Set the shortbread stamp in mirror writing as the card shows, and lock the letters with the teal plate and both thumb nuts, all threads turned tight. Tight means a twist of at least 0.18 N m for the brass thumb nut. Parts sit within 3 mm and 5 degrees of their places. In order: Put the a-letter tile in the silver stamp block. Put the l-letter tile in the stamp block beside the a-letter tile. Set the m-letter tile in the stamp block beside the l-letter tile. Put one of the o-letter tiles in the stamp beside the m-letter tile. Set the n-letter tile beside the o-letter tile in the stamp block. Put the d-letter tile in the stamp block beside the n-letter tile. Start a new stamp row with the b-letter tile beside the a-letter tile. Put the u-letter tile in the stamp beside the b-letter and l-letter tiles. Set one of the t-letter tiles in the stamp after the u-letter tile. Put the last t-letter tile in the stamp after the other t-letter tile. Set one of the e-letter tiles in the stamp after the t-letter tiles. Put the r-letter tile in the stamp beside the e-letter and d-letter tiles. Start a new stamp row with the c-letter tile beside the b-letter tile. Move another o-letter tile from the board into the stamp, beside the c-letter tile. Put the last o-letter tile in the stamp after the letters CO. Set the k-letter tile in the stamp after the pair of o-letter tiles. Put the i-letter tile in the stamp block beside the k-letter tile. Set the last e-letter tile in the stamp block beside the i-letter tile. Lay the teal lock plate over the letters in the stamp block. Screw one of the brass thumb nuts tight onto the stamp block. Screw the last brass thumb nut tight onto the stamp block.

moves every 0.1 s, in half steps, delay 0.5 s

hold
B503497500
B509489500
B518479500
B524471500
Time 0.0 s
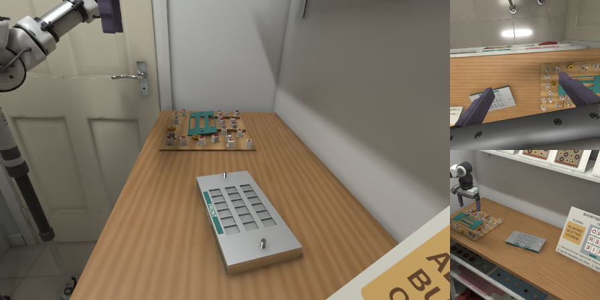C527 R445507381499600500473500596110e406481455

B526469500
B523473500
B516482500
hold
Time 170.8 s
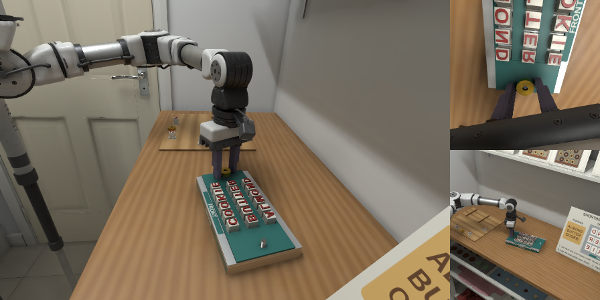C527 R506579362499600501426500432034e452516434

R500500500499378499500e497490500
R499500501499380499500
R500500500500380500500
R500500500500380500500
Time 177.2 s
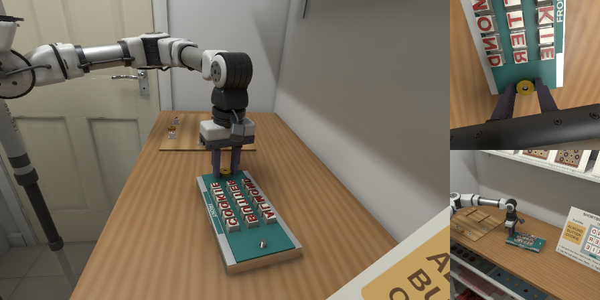C527 R506579362499600501413500451034e452517434

R500500500500380497500
R500500500499380499500
R501500501499380499500
R501500501500378500500e500484494
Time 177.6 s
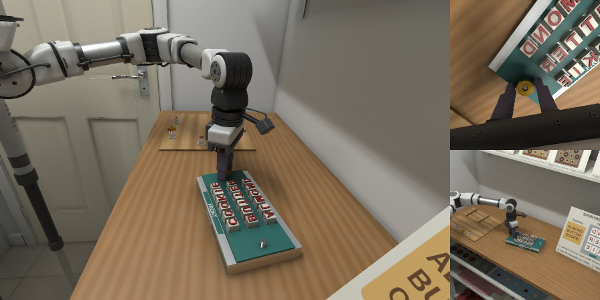C527 R506579362499600500479500402034e452514434

R500500500500380500500
R500500500500388500484
R500500500500426500500
R500500500500468500500
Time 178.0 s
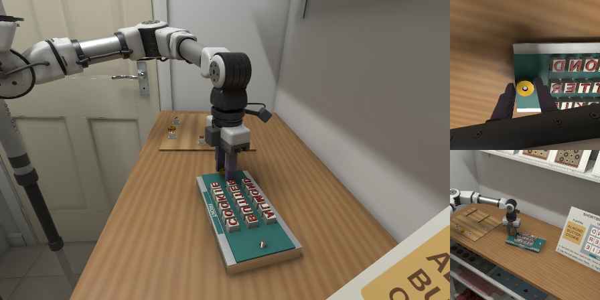C527 R506579362500600500559500420034e451510433

R500500500
hold
hold
hold
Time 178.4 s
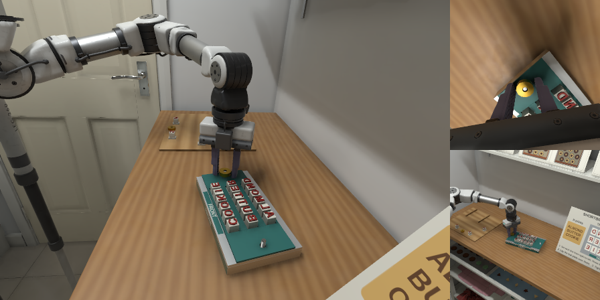C527 R506579362500600501599501489034e451506432

hold
R500500500500534500500
R500500500500568500500
R500500500500598500500
R500500500500612500500
R500500500500620500500e502526507
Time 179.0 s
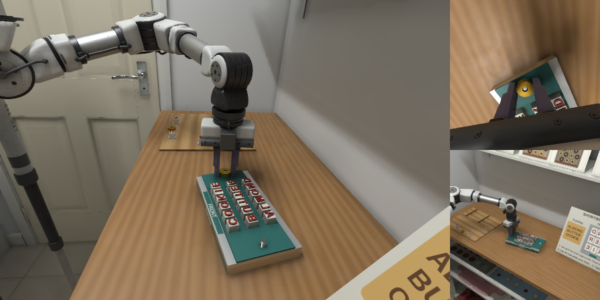C527 R506579362499600501600501503027e451506432

R500500500501620501500
R499500501501620501500
R499500501501620501500
R499500501501620501500
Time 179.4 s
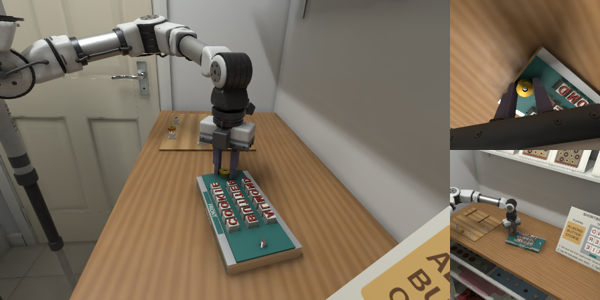C527 R506579362500600501589501455027e451507432

R499500501501620501500
R499500501501622501500
R497500503501622501500
R497500503501620501500
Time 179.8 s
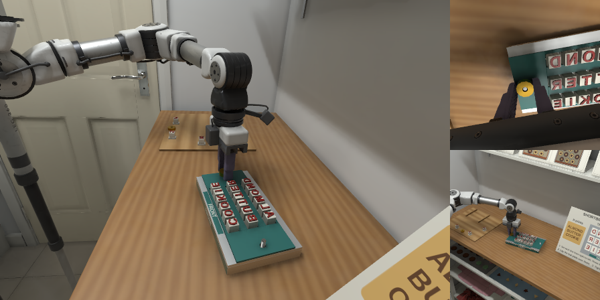C527 R506579362500600500526500403027e451512433

R499500504501620501500
R499500504503620500500
R499500504503620500500
R499500504503620500500e501516501
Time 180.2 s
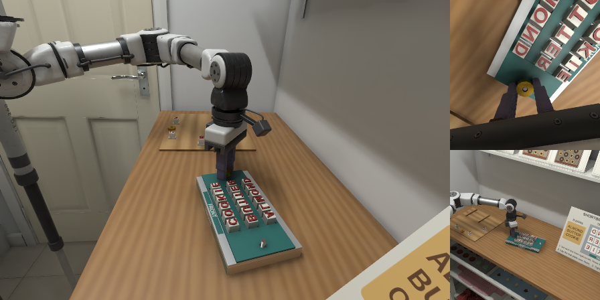C527 R506579362500600500445500417027e451515434

R499500504503622500500
R502500504501622501500
R502500504501620501500
R502500504503620500500
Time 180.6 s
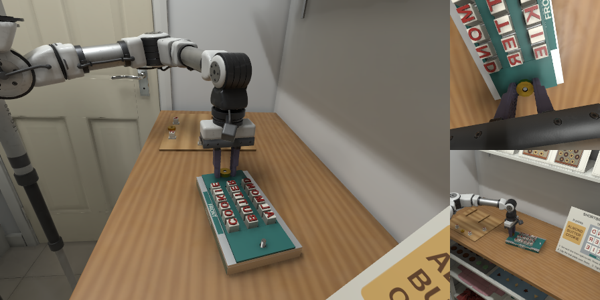C527 R506579362500600500401500486027e452517434

R502500504503620500500
R502500504503620500500
R502500504503620500500
R503500503503620500500
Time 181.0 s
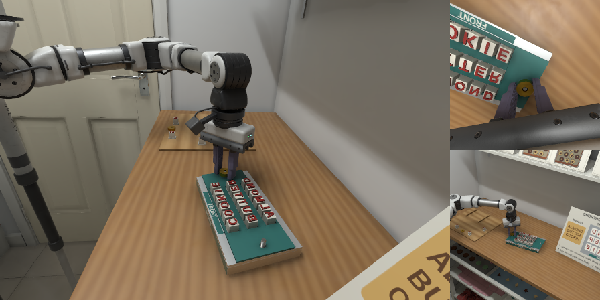C527 R506579362500600499424500565027e452520435

R503500503503616500500
R503500503503588500500
R501500501501556499510
R501500501501526499507
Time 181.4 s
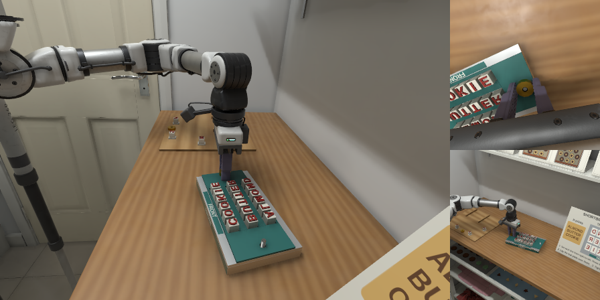C527 R506579362499600500498500600027e452522435

hold
hold
hold
hold
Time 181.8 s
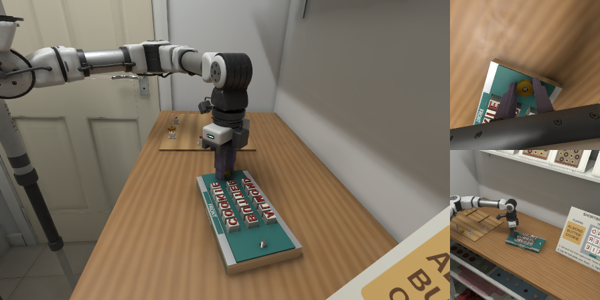C527 R506579362499600500563500578027e452522435

R500500500500492500500
R500500500500452500500e501504499
R500500500500408500500
R500500500499382499500
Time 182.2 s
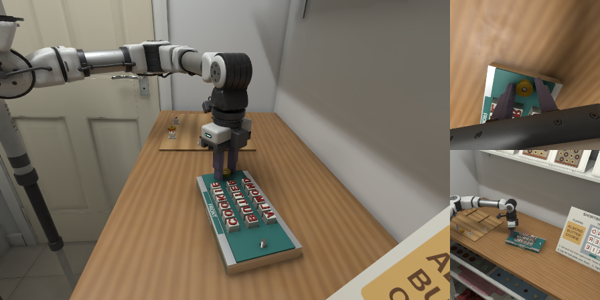C527 R506579362500600500568500573034e452522435

R500500500499376499500
R500500500500376500500
R500500500500376500500
R500500500500376500500
